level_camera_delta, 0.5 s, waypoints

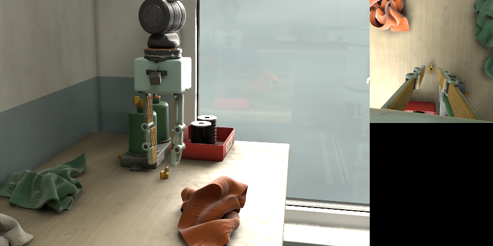R -53 373 1182, 0 100 -1, -94 0 33, 46. Base. Camera 436, 0 24 97, 100 0 0

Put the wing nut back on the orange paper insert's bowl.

R500533500500500500500 B500500500
